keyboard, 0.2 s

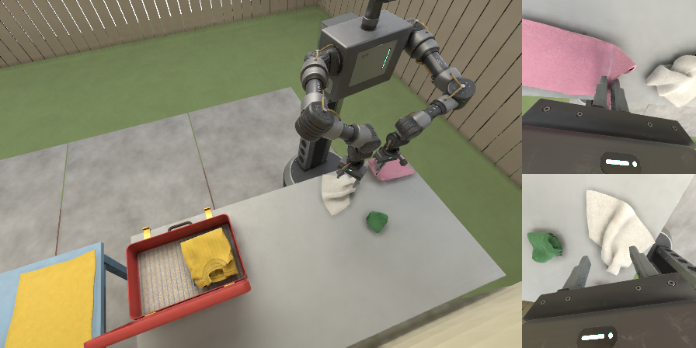R 362 993 648, 0 100 0, -75 0 66, 70. L 567 1078 779, -9 100 -3, -96 -9 -28, 8. Base. Camera 1146, -2 82 57, 100 3 0

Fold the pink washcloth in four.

L> d13 r10 w4 j2 x4
